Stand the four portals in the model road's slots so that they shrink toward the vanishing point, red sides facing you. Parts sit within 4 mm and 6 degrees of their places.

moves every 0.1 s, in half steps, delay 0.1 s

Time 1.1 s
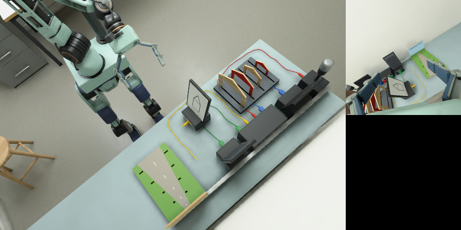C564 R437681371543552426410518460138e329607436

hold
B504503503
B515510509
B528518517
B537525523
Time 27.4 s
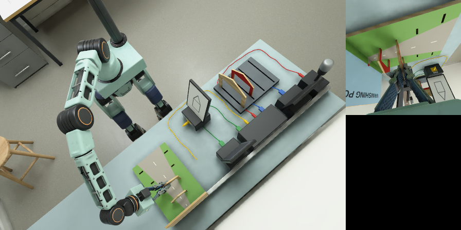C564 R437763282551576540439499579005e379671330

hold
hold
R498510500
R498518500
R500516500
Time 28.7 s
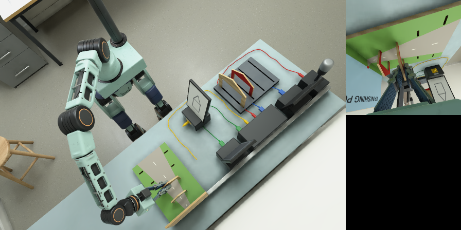C564 R437766282551576540439500579010e379672329

R498484498
R493468495
R489454491
R487448489
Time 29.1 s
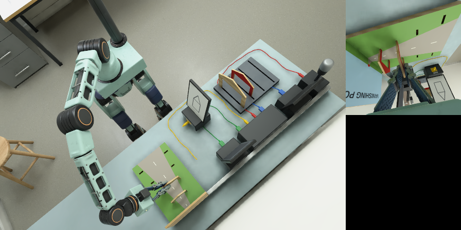C564 R436763281551576540439499579010e379671329

R494452497
R507460507500498500507
R523460526496492504500
R539456540493488509513
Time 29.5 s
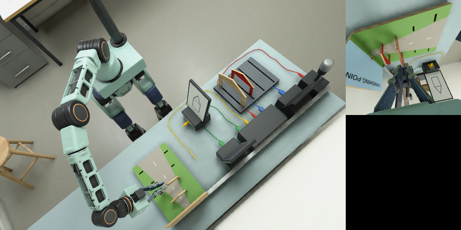C564 R435753281551576540439500579011e378665331

R552448555489482513500
R559446564487480513508
R562446568487480513500
R562446568487478513500
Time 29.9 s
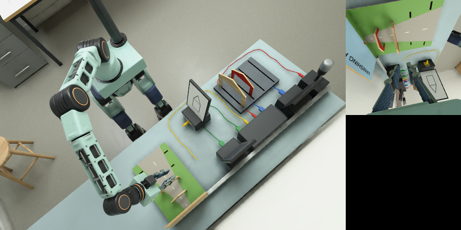C564 R446742291540583539430500571030e385650338

R564446567485476512500
R564448567485476512500
R562450570485478512500
R562452572483476512500
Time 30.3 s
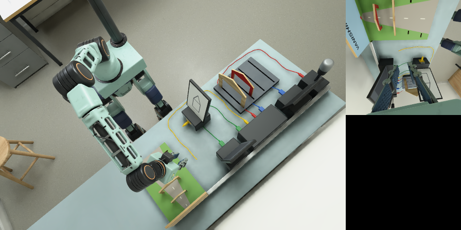C564 R460730306525590535419500558031e395637350

R562452574481474510500
R562456574479474510500
R563458576479474508500
R563462576479474508500
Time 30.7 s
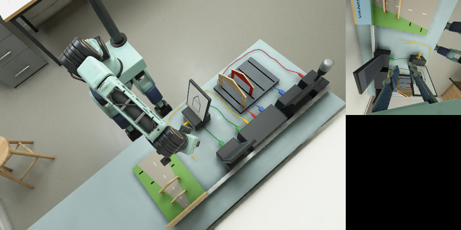C564 R473720321511596525409500542031e404628362

R561466578477472509500
R561472582475470507500
R560478586474468505500
R558482588472468503500
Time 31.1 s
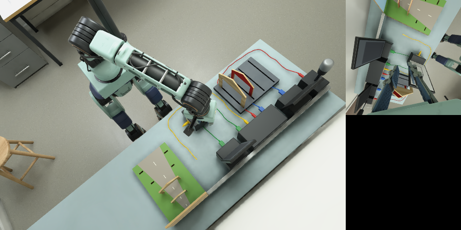C564 R487713338501600509403499522031e412623375

R556492588472470501500
R556500590472468499500e523488566
R552508591472468499500
R550514591473470497500
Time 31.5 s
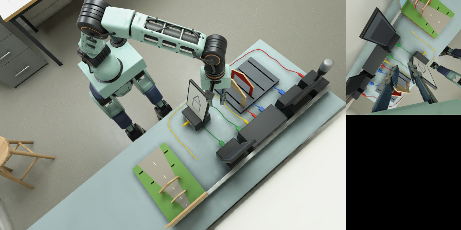C564 R500711357500599488400500499031e417620388

R548524591475470495500
R546532591475470495500
R542540590475472493500
R540544590477472491500
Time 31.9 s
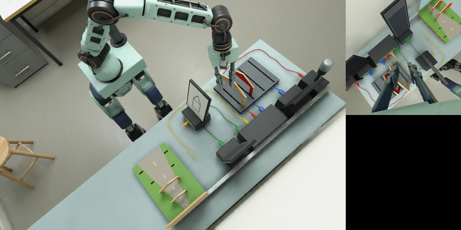C564 R511715376507595469403499476031e423620400

R538548588479474490500
R538552584481474490500
R535558583481474490500
R533558579481474488500
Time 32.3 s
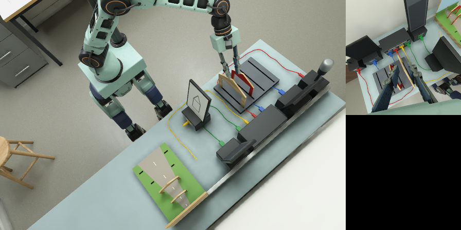C564 R519726395520588456410500457031e429623411

R528554567483478488500
R520548554487480489500
R516534532491484491500
R510526517493490495500
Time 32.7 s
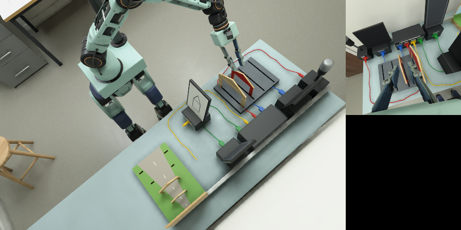C564 R526737410535579450418499443031e436628421

R507522505498496496500
R504520498500498498500
R502512496
R500504498
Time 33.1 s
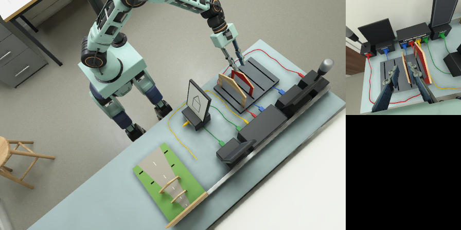C564 R527743412540577449421500439031e438631424

hold
hold
R502518496
R505538489
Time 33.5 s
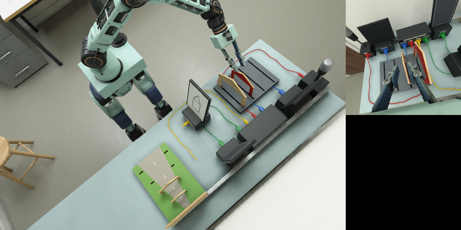C564 R528743412540577449421500438031e438631424

R509554487500500502500
R509556487
R509548489
R507538491
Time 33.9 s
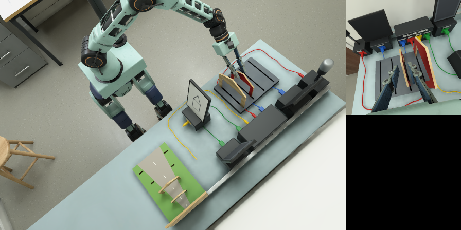C564 R529755409539577449421499439031e443637425

R504524496
R502512498
R500504500
hold
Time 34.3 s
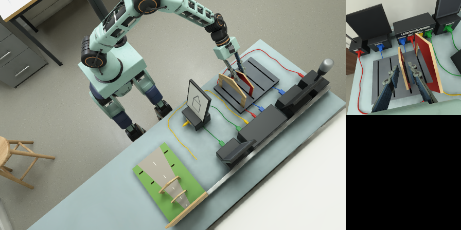C564 R530759408539577450421500438031e446640425

hold
R500500500500500500469
hold
hold
hold
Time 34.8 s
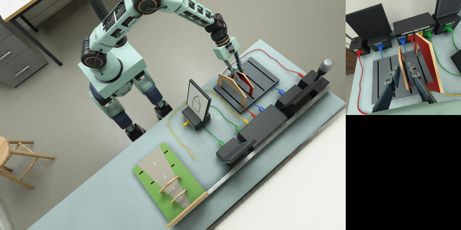C564 R530759408539577450421500438019e446640425

hold
hold
hold
hold
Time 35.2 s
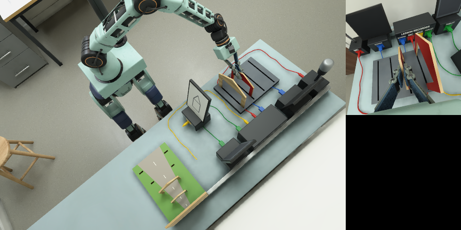C564 R530759408539577450421500438005e446640425

R500484500
R500464498500502500500
R502446496500506500500
R505434493498510500500
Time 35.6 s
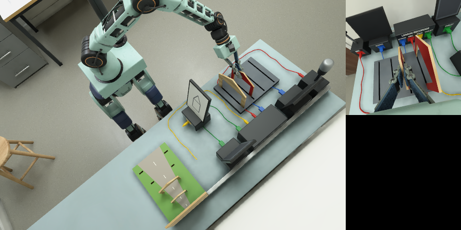C564 R530756408539577449421500439005e444638424

R514420480498516500500
R524412463500522500500
R527414451500526500500
R526416441500528500500
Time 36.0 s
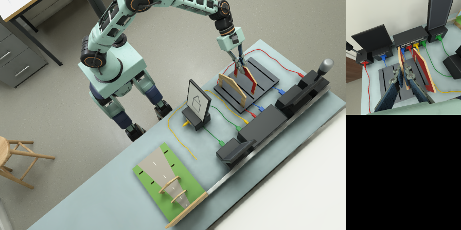C564 R533739404533577445414499448005e441634421

R519420434500530500500
R510428426500530500500
R497438420498532500500
R487448417498532500500
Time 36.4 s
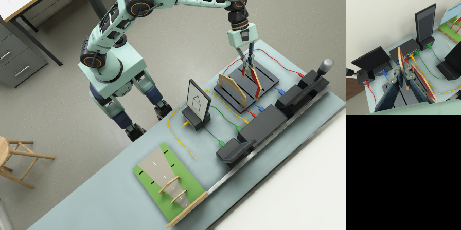C564 R536722389520577440405499468005e442635417

R475458416498532500500
R462466412498534500500
R448478415500534500500
R441486418500532500500
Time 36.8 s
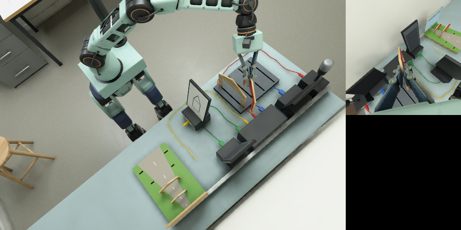C564 R531712371504577436400499492005e443636411

R433496421498530500500
R427504424498530500500
R424510428500530500500
R420514430500528500500
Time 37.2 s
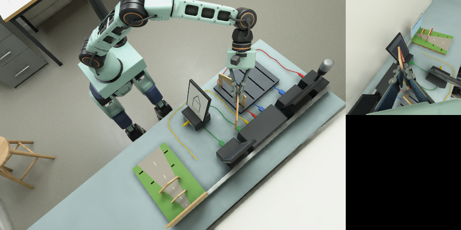C564 R516711354490577437401499516005e439633405

R416520433500526502500
R417524437500524502500
R417528439500524500500
R415530439500524500500
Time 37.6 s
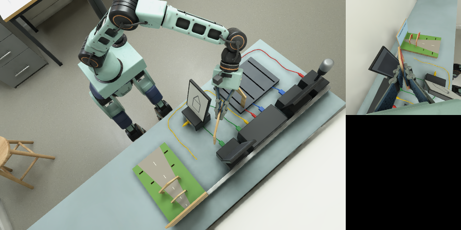C564 R499715340477577440406499534005e434629400

R415532441500522500500
R415534445500520500500
R416536449500520500500
R414538447500520502500
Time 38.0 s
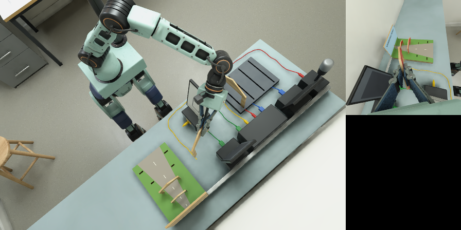C564 R480722328468577445413500549005e430627394

R416540447500520502500
R416542449500520500500
R416544451500520500500
R414544451500520500500
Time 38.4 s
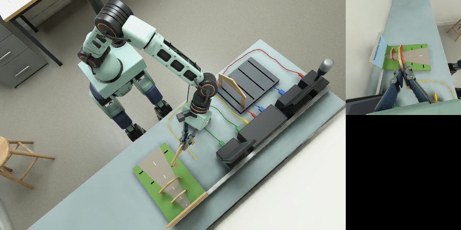C564 R461731317460577450422499562005e427627389

R416548453500520500500
R419548455500518500500
R429544460500518500500
R442540466500516500500
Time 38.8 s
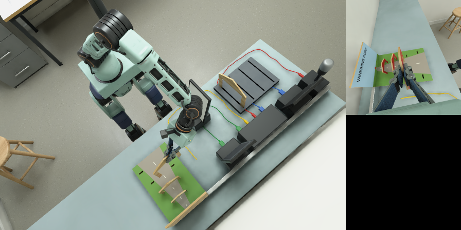C564 R443741307453577457432499573005e426630381

R463534478500510500500
R479528488500506500500
R492522497
R498520500
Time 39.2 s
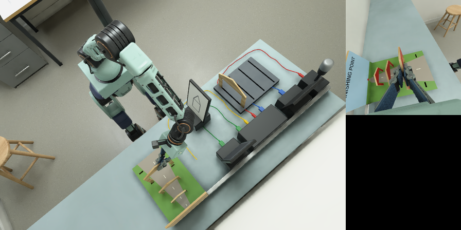C564 R434749302449577461438499579005e427634376

R500512500
hold
R500500500
hold
hold
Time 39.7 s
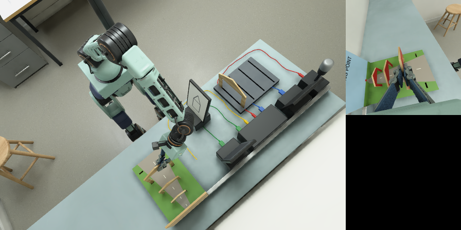C564 R433751301449577461438499579005e428635375

R500504496
R499508494
R499512494
R500514498
R502518500
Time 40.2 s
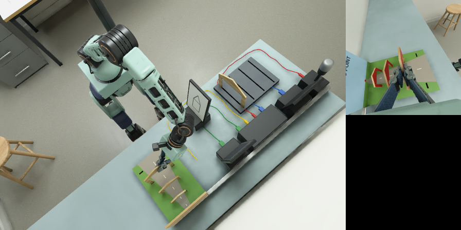C564 R433753301449577461438499579005e428636374

R502520500
hold
hold
hold
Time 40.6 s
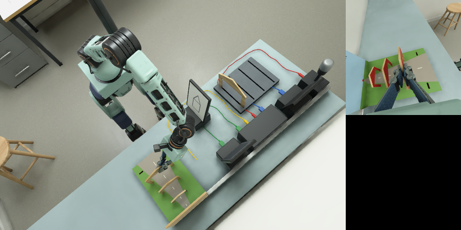C564 R433757300449577461438499579005e430638373

R500500500
R500502500
R498510502498500498500
R498518502
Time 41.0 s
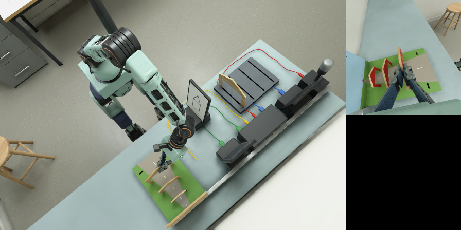C564 R433757300449577461438499579005e430638373

R500514502
R500506500500500500510
R500502500500500500504
hold
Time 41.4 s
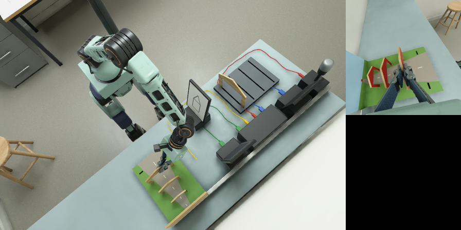C564 R433759301450577460438500579006e431639373

hold
hold
hold
hold
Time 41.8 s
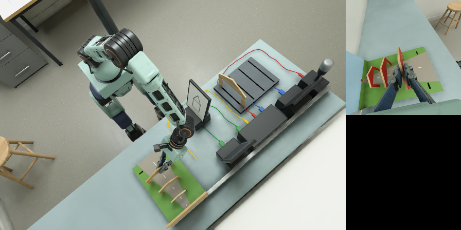C564 R433759301450577460438500579010e431639373

hold
hold
hold
hold
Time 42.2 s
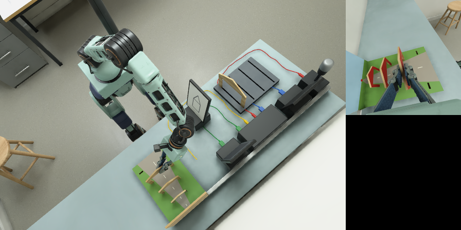C564 R433759301450577460438500579010e431639373

hold
hold
hold
hold
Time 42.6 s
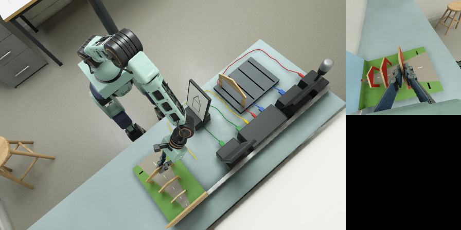C564 R433759301450577460438500579010e431639373

hold
hold
hold
hold
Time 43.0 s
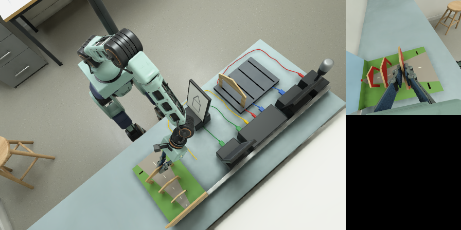C564 R433759301450577460438500579010e431639373

hold
hold
hold
hold
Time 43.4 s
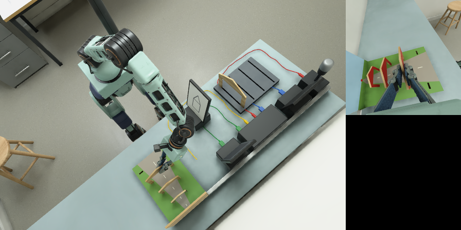C564 R433759301450577460438500579010e431639373

hold
hold
hold
hold
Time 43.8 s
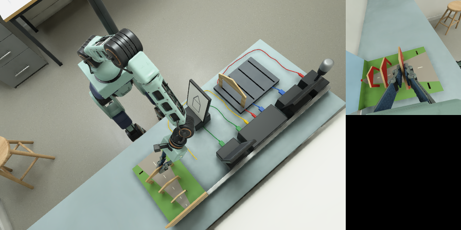C564 R433759301450577460438500579010e431639373

hold
hold
hold
hold
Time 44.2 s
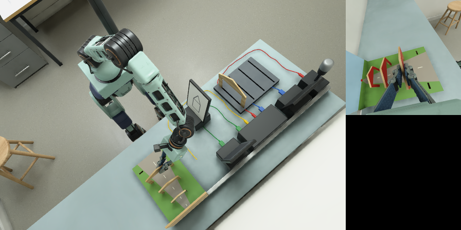C564 R433759301450577460438500579010e431639373

hold
hold
R504482504
R509466507
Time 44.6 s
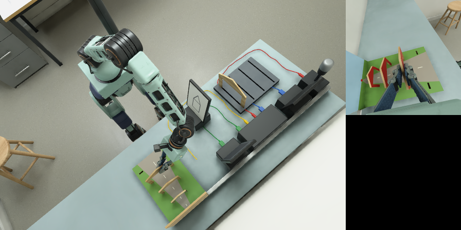C564 R433759301450577460438500579010e431639373

R511452511
R511448511
R514454515504506496500
R517466522507514491507
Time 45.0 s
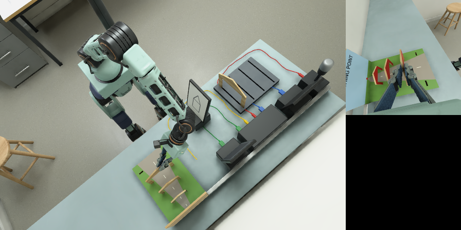C564 R435750303450577460438500579010e428634376

R526466537510520485500
R538460556512524481511
R548452571513528476500
R555448576515530474508
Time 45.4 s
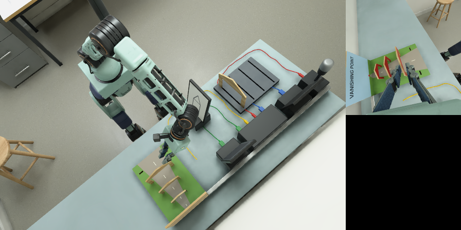C564 R441742311454584472450501586023e423629378

R557446578513532474500
R557446578511532475500
R559446578509532473500
R559446576509532471500
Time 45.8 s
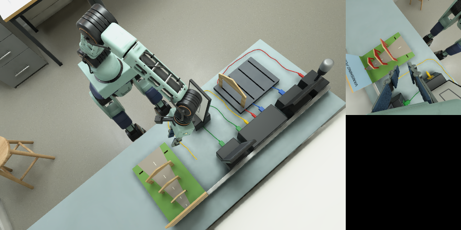C564 R454730327467594489471501596031e416622383

R559446576507534473500
R563448578505534473500
R563452580503534472500
R563456580501536472500
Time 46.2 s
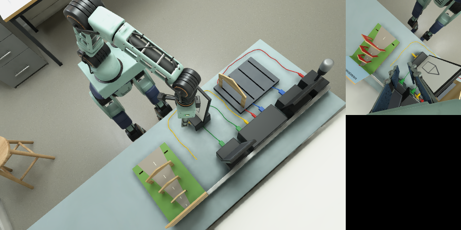C564 R467719344486599498495501600031e410615390

R565462579499538472500
R567470581497538472500
R568480583495538470500
R566492583491538469500
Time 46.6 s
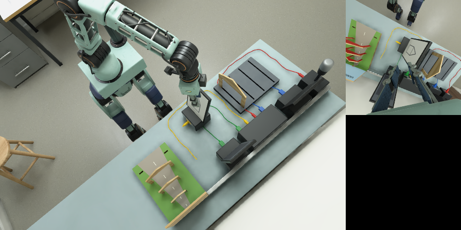C564 R481711361507600497523501597031e403610400

R564508583489538471500
R562522584487538471500
R559538582485536472500
R555546580485534472500
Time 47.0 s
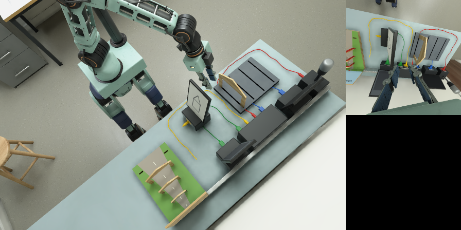C564 R496712379525595484550502587031e400608409

R551556575483532474500
R546566573481532476500
R537566562482528480500
R530558549484524482500
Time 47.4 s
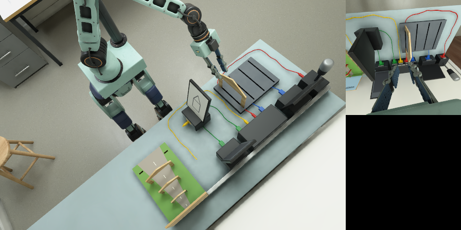C564 R507724395536586464569501572031e410611420

R521544528488518485500
R512532515491512491500e530528551
R506526501
R504522498498502498500
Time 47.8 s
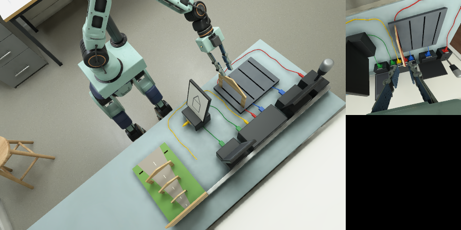C564 R512734402538578451578501562031e421619433

R501512494
hold
hold
hold
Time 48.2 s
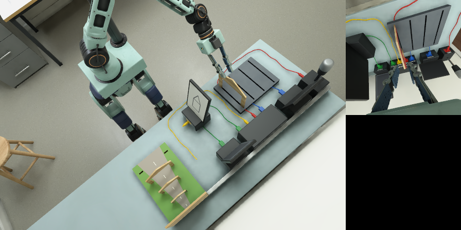C564 R512737402538577450579501561031e423620436

hold
R506518497502500500500
R509538493
R513552489
R513554489
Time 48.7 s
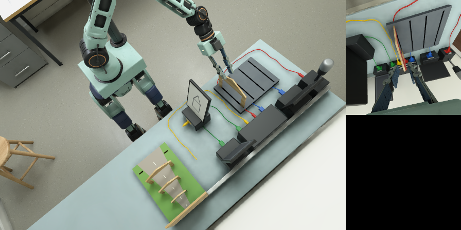C564 R513741401538578450579500561031e425622436

R509548487
R507538489
R504524496
R502512498
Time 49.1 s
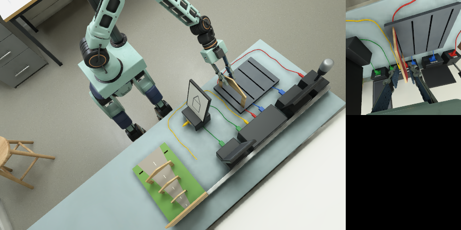C564 R515751399538578450579500561031e432629439

hold
hold
R500500500
R500500500500500500469
hold
